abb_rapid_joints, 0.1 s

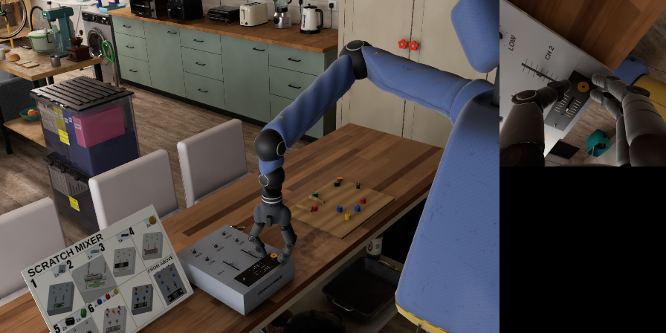R joints 97 18 -112 111 -69 -1 -26, 640 21 106, 0 1 -100, -88 -47 0, 36, tips 0 -33 178, 15 25 178, -15 25 178. Torso joints 877. Base. Camera -265 1044 1087, 62 -64 -45, -73 -68 -5
MoveAbsJ [96.9,18.2,-112.0,111.4,-68.7,-1.1,-26.0], vmax, fine, tool0;
g_MoveTo 35.7;
Set_thumb [0.0,-32.9,178.4];
Set_index [15.2,25.3,178.3];
Set_middle [-15.2,25.3,177.8];
Set_torso [877.1];
Set_base [0.0,0.0,0.0];

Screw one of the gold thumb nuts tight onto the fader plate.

MoveAbsJ [97.0,18.0,-112.0,111.7,-68.8,-1.4,-25.5], vmax, fine, tool0;
g_MoveTo 31.4;
Set_thumb [0.0,-27.9,176.4];
Set_index [15.2,25.4,178.2];
Set_middle [-15.2,25.4,177.7];
Set_base [-0.1,0.1,0.0];
